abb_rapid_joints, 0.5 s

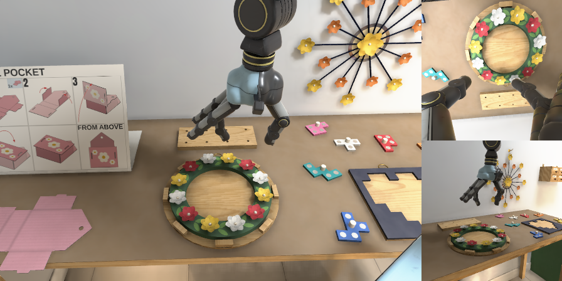R joints 4 22 13 131 -10 25 -33, 538 69 181, 3 2 -100, 65 76 4, 80, tips 0 -53 176, 30 125 157, 0 51 178, -30 123 159. Torso joints 500. Camera 162 425 593, 64 -43 -64, -56 -83 -1
MoveAbsJ [4.0,22.1,13.3,131.2,-9.5,25.5,-32.9], vmax, fine, tool0;
g_MoveTo 80.5;
Set_thumb [0.0,-53.2,175.9];
Set_index [30.3,124.7,156.8];
Set_middle [0.0,50.6,177.9];
Set_ring [-30.3,122.8,158.8];
Set_torso [499.9];

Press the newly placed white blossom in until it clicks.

MoveAbsJ [4.9,20.6,14.2,130.6,-8.5,28.1,-33.9], vmax, fine, tool0;
g_MoveTo 81.4;
Set_thumb [0.0,-53.3,175.8];
Set_index [30.3,125.2,156.8];
Set_middle [0.0,51.0,177.9];
Set_ring [-30.3,125.1,157.1];
